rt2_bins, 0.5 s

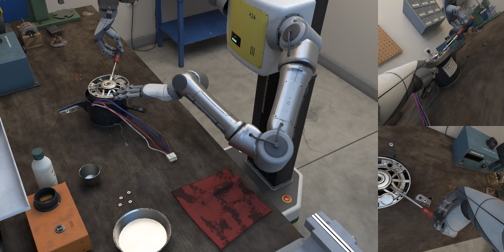R 534 -251 1027, -42 25 -87, 72 -49 -48, 17, tips 15 31 134, 25 65 135, 6 64 135, -12 63 131. L 546 15 937, 29 -24 -92, -70 60 -38, 39, tips 30 -105 101, 29 -154 105, 4 -166 109, -17 -157 105. Camera 960 1056 1810, -38 -66 -65, -87 49 0

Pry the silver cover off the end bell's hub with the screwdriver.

0 127 128 124 128 128 128 251 128 127 129 128 127 127 128 128 128 128 128 128 128 128 128 128 128 128 193 128 128 128 128 127 128 128 128 128 126 128 128
